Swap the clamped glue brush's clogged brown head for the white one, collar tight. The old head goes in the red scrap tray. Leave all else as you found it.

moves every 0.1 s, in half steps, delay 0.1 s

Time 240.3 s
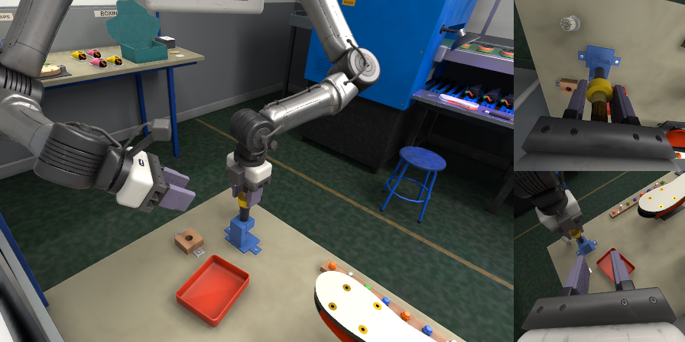C534 R472588354576556532539500408036e377564394 L499618390500600500585500447038e559556442

L499498499499386499500e476534532
R500500500 L499496499499386499500
L499496499499386499500
L499496499500386500500
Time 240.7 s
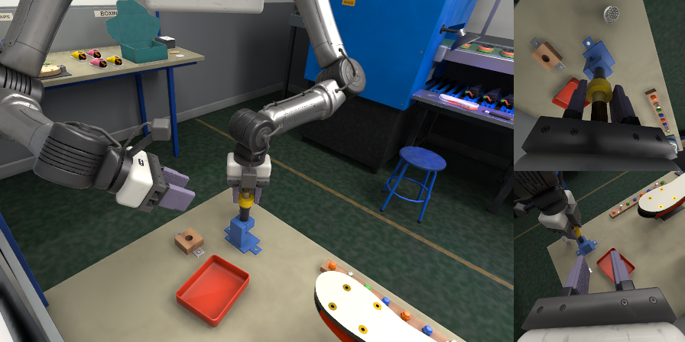C534 R472588354576556532539500408036e377564394 L499618390500600500597500525038e554564450

L499496499500386500500e463534531
L499496499500384500500
L499496499500386500500
L500496500500386500500
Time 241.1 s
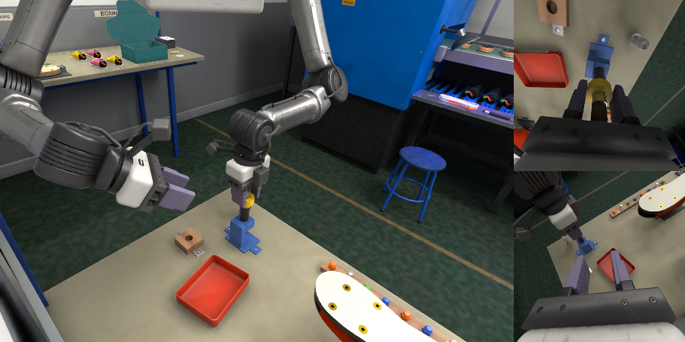C534 R472588354576556532539500408036e377564394 L499618390500600500548500588038e545571457

L500496500500386500500e449526529
L500496500500386500500
L500496500500392500500
L500496500500430500500
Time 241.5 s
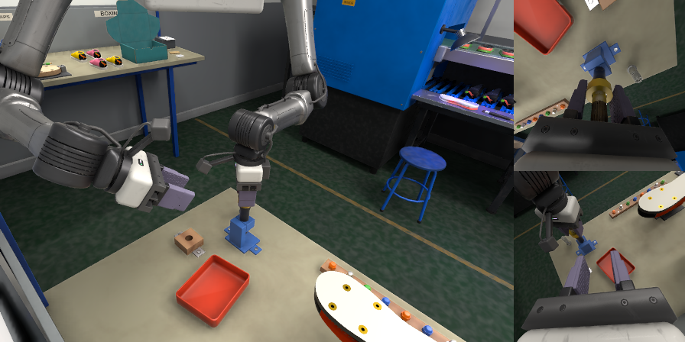C534 R472587353576556532539500408036e377564394 L499618389500600500470500595038e534576463

hold
L500496500500496500500
hold
hold
